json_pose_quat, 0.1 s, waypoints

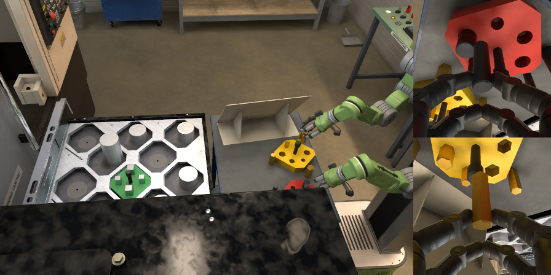R 529 -111 212, 51 -30 -81, 51 86 1, 13, tips 19 -14 146, 18 15 146, -18 5 143, -18 -5 143. L 514 140 161, 22 -38 -90, 88 48 1, 14, tips 19 14 146, 18 -15 146, -18 -5 143, -18 6 143. Base. Camera 1060 920 1302, -6 -68 -73, -100 6 2
{"right": {"position": [0.529, -0.111, 0.212], "rotation": [0.301, 0.253, 0.916, -0.080], "gripper": 0.013, "thumb": [0.019, -0.014, 0.146], "index": [0.018, 0.015, 0.146], "middle": [-0.018, 0.005, 0.143], "ring": [-0.018, -0.005, 0.143]}, "left": {"position": [0.514, 0.140, 0.161], "rotation": [0.199, 0.497, 0.837, -0.112], "gripper": 0.014, "thumb": [0.019, 0.014, 0.146], "index": [0.018, -0.015, 0.146], "middle": [-0.018, -0.005, 0.143], "ring": [-0.018, 0.006, 0.143]}, "base": [0.000, 0.000, 0.000]}

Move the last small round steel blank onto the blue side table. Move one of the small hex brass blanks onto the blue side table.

{"right": {"position": [0.569, -0.175, 0.214], "rotation": [0.301, 0.257, 0.915, -0.081], "gripper": 0.001, "thumb": [0.019, 0.003, 0.138], "index": [0.018, -0.010, 0.135], "middle": [-0.018, -0.009, 0.135], "ring": [-0.018, 0.010, 0.135]}, "left": {"position": [0.477, 0.099, 0.163], "rotation": [0.192, 0.516, 0.826, -0.120], "gripper": 0.000, "thumb": [0.019, -0.002, 0.139], "index": [0.018, 0.007, 0.135], "middle": [-0.018, 0.007, 0.135], "ring": [-0.018, -0.007, 0.135]}}
